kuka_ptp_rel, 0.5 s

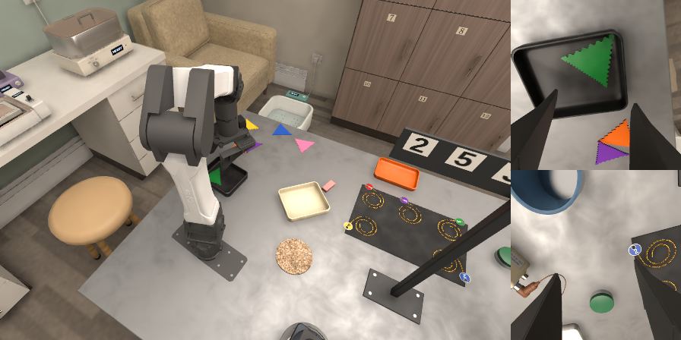R joints 0 4 99 77 89 -2, 307 -299 127, -1 1 -100, -4 100 1, 75. L joints -26 0 117 63 90 -49, 259 433 67, 1 0 -100, 39 92 0, 75. Camera -98 44 640, 52 37 -77, 58 -82 0

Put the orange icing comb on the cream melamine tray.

L: PTP_REL {A1 4.07, A2 13.29, A3 -14.50, A4 1.09, A5 0.00, A6 -13.32}
